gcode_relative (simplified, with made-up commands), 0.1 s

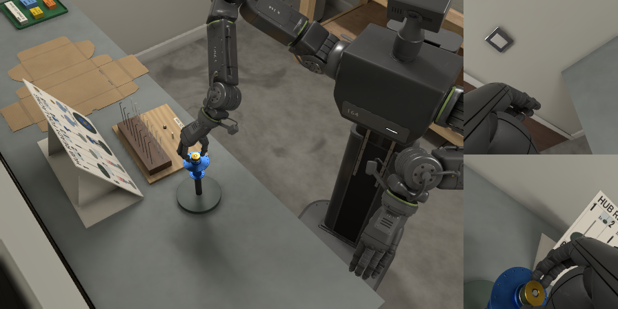R 462 -366 195, -1 0 -100, 86 -51 -1, 27, tips 14 19 104, 20 59 105, 5 59 105, -8 35 49, -18 35 44. L 546 159 347, 0 0 -100, -100 0 0, 81, tips 13 10 103, 18 -89 104, 3 -90 105, -11 -90 102, -24 -88 86. Base. Camera 1061 202 1155, -52 -39 -76, -60 80 0

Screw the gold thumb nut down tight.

T1 G91 G1 X-0.6 Y0.2 Z-0.1 A0.0 B-0.1 C9.3 S29.1
T1 M100 (index) 0.0 1.3 0.0
T1 M100 (ring) 0.1 -0.1 1.8
T1 M100 (little) -0.1 -0.5 1.5
T2 G91 G1 X0.0 Y-0.4 Z0.0
